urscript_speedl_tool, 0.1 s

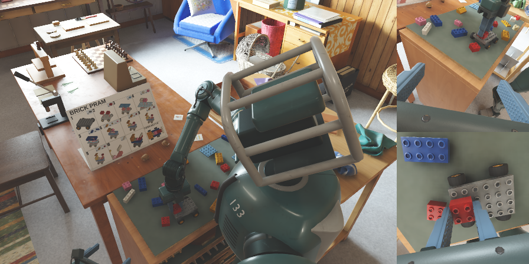R -96 987 736, -1 100 -1, 87 1 49, 31. L -280 906 493, 36 45 82, 91 0 -41, 110. Base. Camera 1055, -1 64 77, 100 1 0

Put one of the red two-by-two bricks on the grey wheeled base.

speedl(in_tool([-0.005, 0.007, 0.040, 0.00, 0.00, 0.00]), a=5) # right
rq_move(205) # right
speedl(in_tool([0.000, 0.000, 0.000, 0.00, 0.00, 0.00]), a=5) # left
rq_move(0) # left
set_base([0.000, 0.000, 0.00])
